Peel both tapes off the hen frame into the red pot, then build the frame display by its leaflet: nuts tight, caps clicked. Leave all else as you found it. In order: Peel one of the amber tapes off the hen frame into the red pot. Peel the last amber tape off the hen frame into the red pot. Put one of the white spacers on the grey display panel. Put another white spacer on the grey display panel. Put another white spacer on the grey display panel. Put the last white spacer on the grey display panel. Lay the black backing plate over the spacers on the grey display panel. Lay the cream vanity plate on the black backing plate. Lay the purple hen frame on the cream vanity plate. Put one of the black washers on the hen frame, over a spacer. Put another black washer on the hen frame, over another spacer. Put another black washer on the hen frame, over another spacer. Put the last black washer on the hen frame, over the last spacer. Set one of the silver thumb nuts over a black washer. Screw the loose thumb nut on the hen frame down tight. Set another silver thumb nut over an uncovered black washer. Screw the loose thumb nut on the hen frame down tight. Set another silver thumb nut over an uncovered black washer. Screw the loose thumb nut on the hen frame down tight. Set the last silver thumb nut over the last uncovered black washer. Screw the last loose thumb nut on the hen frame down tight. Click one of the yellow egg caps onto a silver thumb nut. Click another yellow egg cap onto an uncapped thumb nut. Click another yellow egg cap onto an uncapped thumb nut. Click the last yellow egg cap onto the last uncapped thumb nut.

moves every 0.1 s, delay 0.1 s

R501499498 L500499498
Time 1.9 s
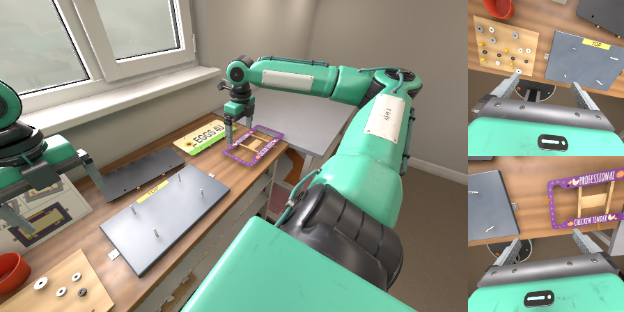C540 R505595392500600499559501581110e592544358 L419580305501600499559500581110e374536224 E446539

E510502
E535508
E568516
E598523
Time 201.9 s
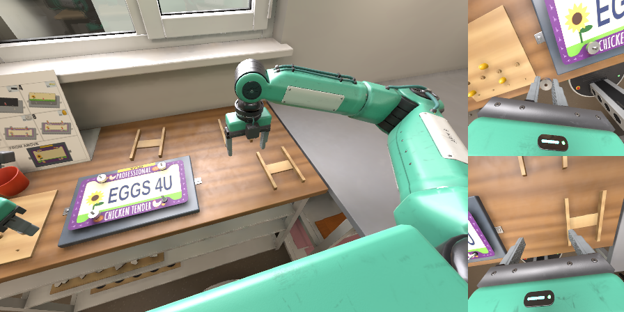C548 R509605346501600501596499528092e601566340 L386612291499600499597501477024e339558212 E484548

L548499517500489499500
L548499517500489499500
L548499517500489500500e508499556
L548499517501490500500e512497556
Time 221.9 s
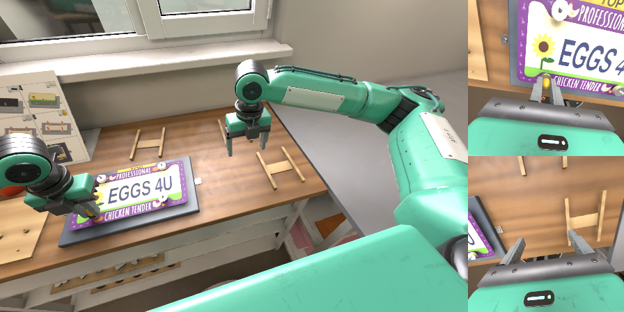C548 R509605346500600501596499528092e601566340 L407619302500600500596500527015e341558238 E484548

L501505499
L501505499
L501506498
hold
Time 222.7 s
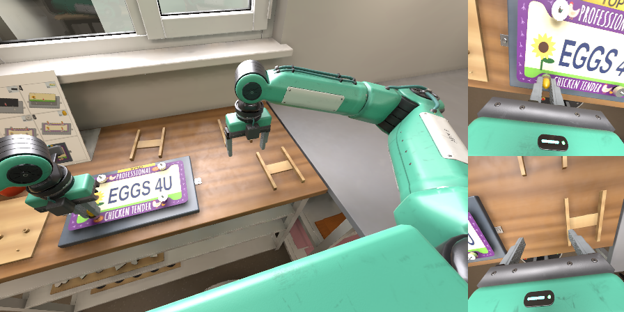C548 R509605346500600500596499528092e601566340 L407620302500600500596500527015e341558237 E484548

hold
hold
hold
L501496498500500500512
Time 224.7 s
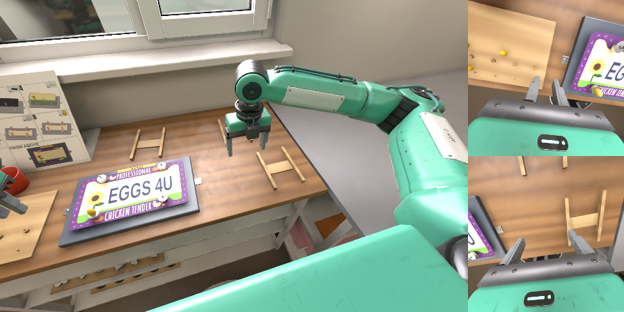C548 R509605346500600501596499528092e601566340 L363610298500600500596499528027e339557208 E484548

L450499494
L451502494
L460512496
L470523497
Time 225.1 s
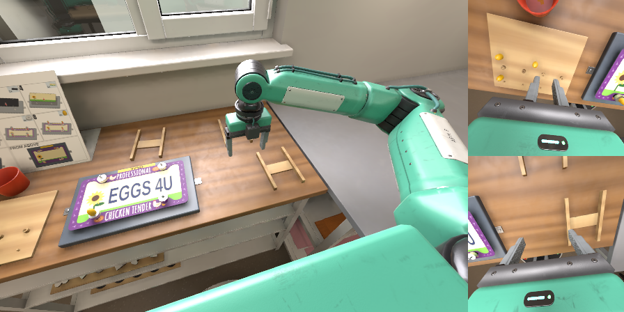C548 R509605346500600501596499528092e601566340 L342613296501600500596499528027e339558203 E484548

L485525498
L496522499
L501515500
L501507500
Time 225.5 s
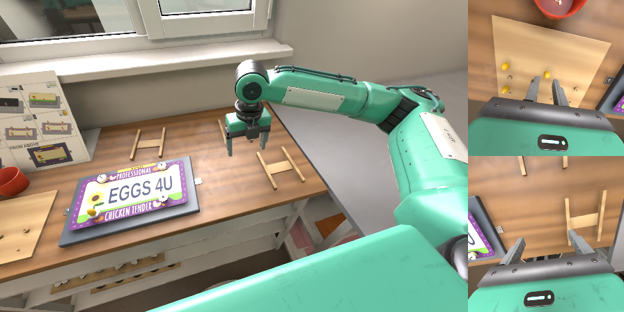C548 R509605346500600501596499528092e601566340 L337623296500600500596500528027e339559203 E484548

L501502500
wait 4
L502498499
hold
L502498500
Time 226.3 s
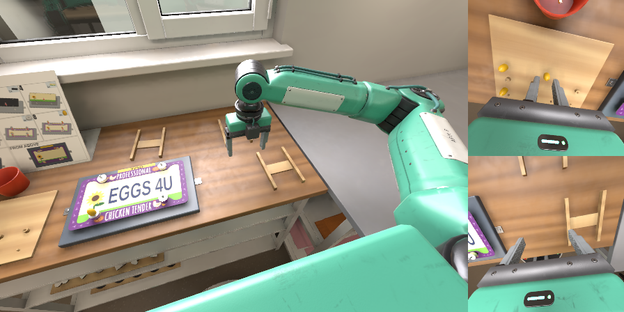C548 R509605346500600501596499528092e601566340 L338623296500600500596500528027e339559203 E484548

hold
hold
hold
L500506499
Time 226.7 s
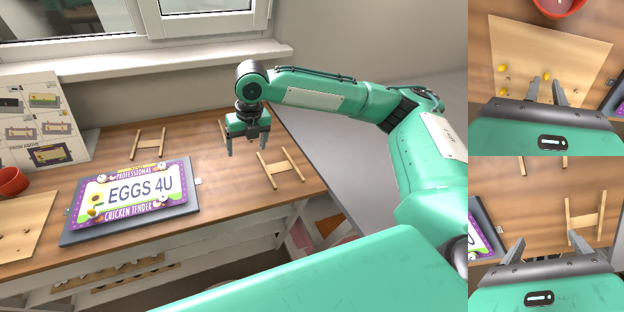C548 R509605346500600501596499528092e601566340 L338623296500600500596500528027e339559203 E484548

L500514499
L501515500
L501512500
L501507499
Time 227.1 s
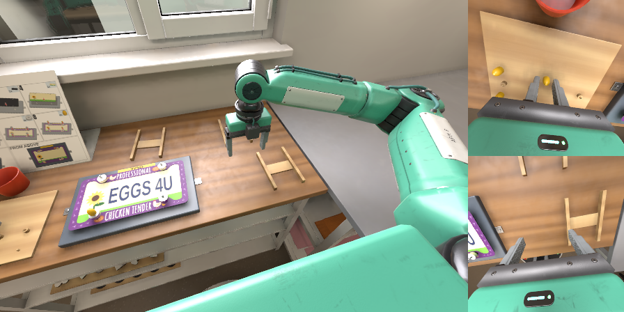C548 R509605346500600501596499528092e601566340 L338630296500600500596500528027e339560204 E484548

L501503499
L501501499
hold
hold
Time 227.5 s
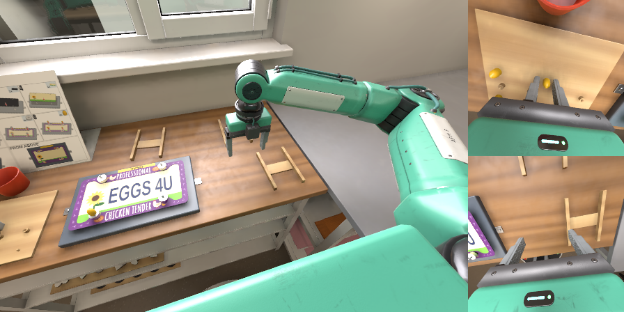C548 R509605346500600501596499528092e601566340 L338631296500600500596500528027e339560204 E484548

hold
L501498500500500500480
hold
hold
L501499499
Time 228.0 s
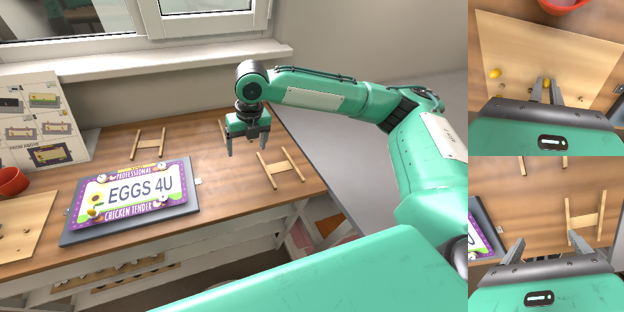C548 R509605346500600501596499528092e601566340 L337631296500600500596500528015e339560204 E484548

L501492499
L501480499
Re499500501 L504467501e500493501
L508457503
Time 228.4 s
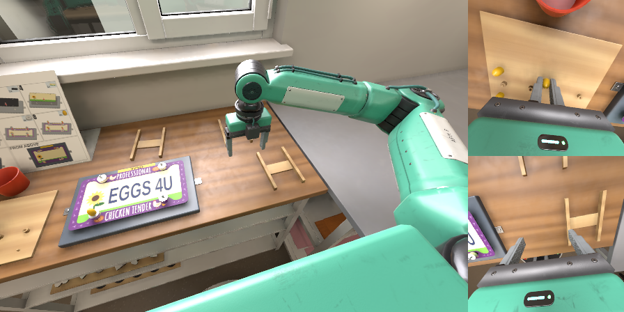C548 R509605346501600501596499528092e601566340 L338625296500600500596500528015e339559203 E484548

L518459508
L530472516
L539484522
L543493524
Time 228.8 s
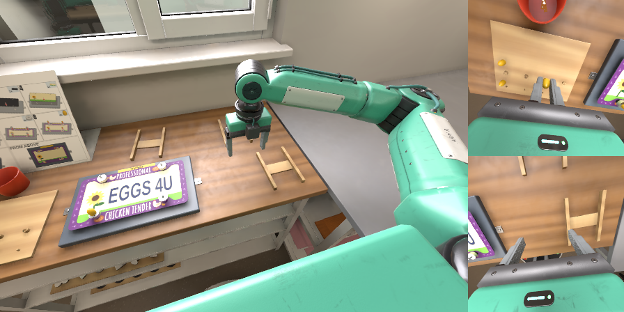C548 R509605346500600501596499528092e601566340 L347611302500600500596500528015e339557211 E484548

L545498525e500496535
L545499525e501495536
L544498524e503496539
L544499524e505498541
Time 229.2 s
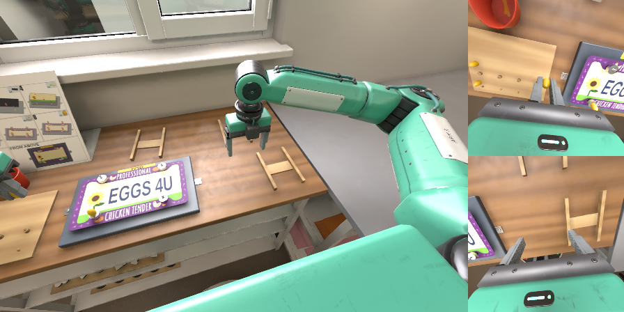C548 R509605346501600501596499528092e601566340 L366610313500600500596500528015e339555226 E484548

L545499525e507499543
L545499525e509497543
L544499524
L543501523
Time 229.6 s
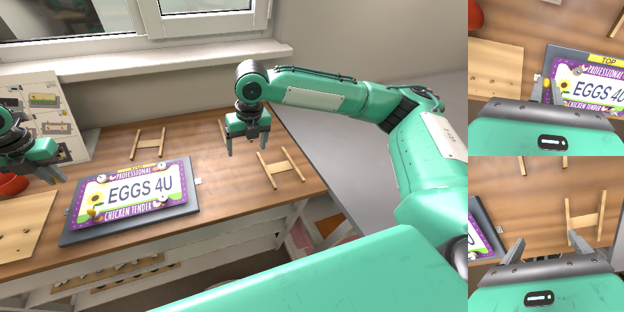C548 R509605346500600501596499528092e601566340 L386610324500600500596500528015e343554244 E484548

L535506519
L522512512
L510513505
L503508501
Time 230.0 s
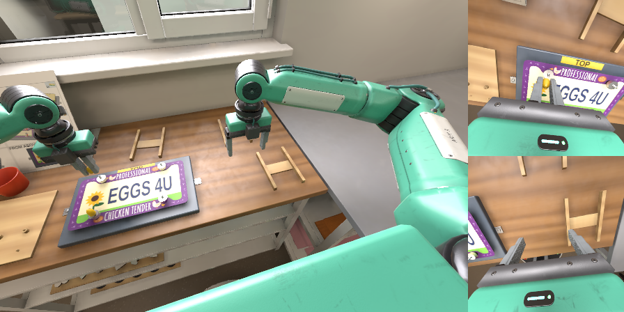C548 R509605346500600501596499528092e601566340 L398614331500600500596500528015e346556254 E484548

L501504499
hold
hold
hold
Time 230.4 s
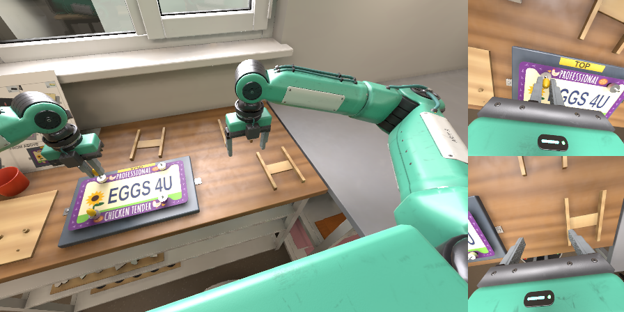C548 R509605346500600501596499528092e601566340 L399616331500600500596500528015e346556254 E484548

hold
L500499499
hold
L500500499
hold
L500499499
hold
L500499499
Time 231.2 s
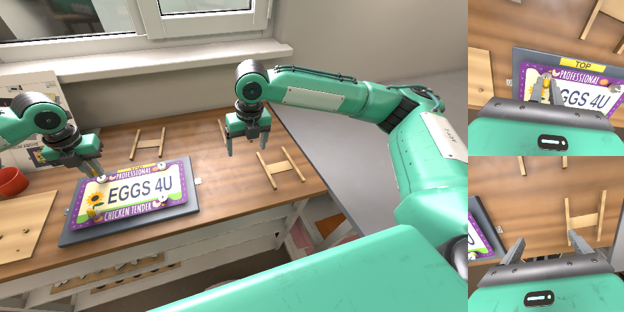C548 R509605346500600501596499528092e601566340 L399616331500600500596500528015e346556254 E484548

L501503499
L501507499
L501507499
L501505500
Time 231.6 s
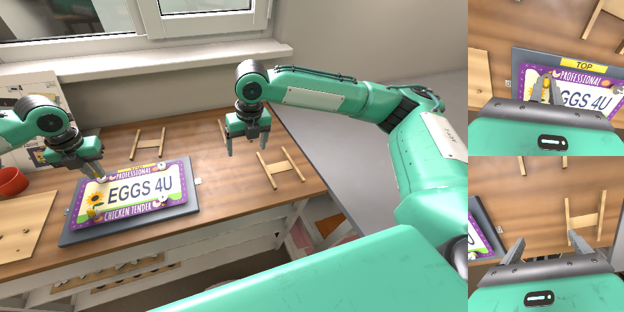C548 R509605346500600501596499528092e601566340 L399618331500600500596500528015e346557254 E484548

L501503499
hold
L500499499
hold
hold
